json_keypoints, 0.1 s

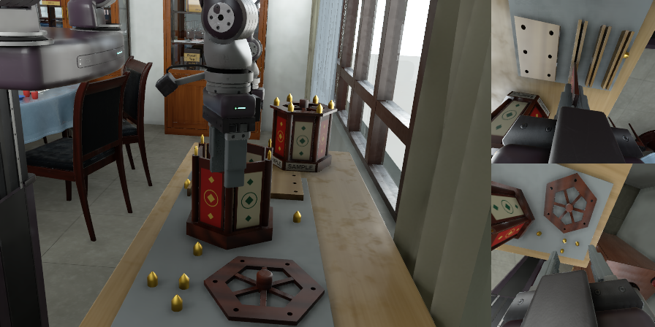R 432 -281 234, 1 0 -100, 44 -90 0, 58. L 423 260 149, 0 0 -100, -100 -1 0, 9. Base. Camera 497 -927 471, -5 94 -32, 100 7 4
{"right": {"points": [430.9, -280.8, 354.0, 414.9, -245.9, 233.9, 448.9, -315.8, 234.2]}, "left": {"points": [422.8, 260.1, 269.1, 408.3, 259.8, 149.1, 437.6, 260.0, 149.2]}, "base": [0.0, 0.0, 0.000]}

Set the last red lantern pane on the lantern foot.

{"right": {"points": [430.6, -281.2, 354.1, 414.6, -246.2, 234.0, 448.5, -316.1, 234.2]}, "left": {"points": [436.2, 243.7, 288.6, 426.2, 243.3, 168.6, 446.2, 243.5, 168.6]}}
